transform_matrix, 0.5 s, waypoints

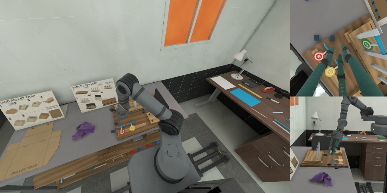R 542 200 107, 31 20 -93, 92 18 34, 30. Base. Camera 15 141 922, 64 -23 -73, -34 -94 0
matrix: -0.242 0.920 0.307 0.542 0.962 0.185 0.202 0.200 0.129 0.345 -0.930 0.107; gripper: 0.030
base: 0.000 0.000 0.000

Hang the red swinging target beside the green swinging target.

matrix: -0.019 1.000 0.008 0.504 1.000 0.019 0.003 0.217 0.003 0.008 -1.000 0.069
